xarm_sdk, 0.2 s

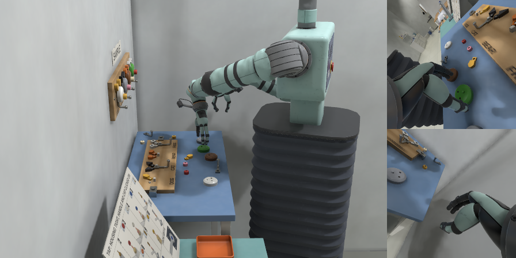R 378 -268 934, 0 0 -100, 100 1 0, 31, tips 12 17 104, 20 61 105, 5 61 105. L 388 -5 896, 1 1 -100, 61 -80 0, 73, tips 12 3 104, 20 -82 106, 6 -82 106. Base. Camera -176 1676 1639, 31 -88 -37, -94 -33 -1
right.set_servo_cartesian([378.0, -267.9, 934.5, 179.9, 0.3, 90.3])
right.set_gripper_position(327)
right.move_thumb(12.3, 17.4, 104.1)
right.move_index(19.8, 60.9, 105.4)
right.move_middle(5.4, 61.1, 105.2)
left.set_servo_cartesian([388.0, -5.3, 896.0, -179.9, -0.5, 37.2])
left.set_gripper_position(766)
left.move_thumb(12.3, 3.4, 104.2)
left.move_index(19.9, -81.6, 105.6)
left.move_middle(5.6, -82.0, 105.7)
base.move(0.0, 0.0, 0.0)

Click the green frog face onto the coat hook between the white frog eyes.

right.set_servo_cartesian([378.1, -267.9, 934.8, 179.9, 0.2, 90.3])
right.move_thumb(12.3, 16.9, 104.5)
right.move_index(19.8, 61.1, 105.4)
right.move_middle(5.4, 61.4, 105.2)
left.set_servo_cartesian([381.4, -11.5, 883.6, -179.6, -0.1, 29.2])
left.set_gripper_position(768)
left.move_thumb(12.3, 3.6, 105.0)
left.move_index(19.9, -81.8, 105.5)
left.move_middle(5.6, -82.2, 105.7)
base.move(0.0, -0.1, 0.0)
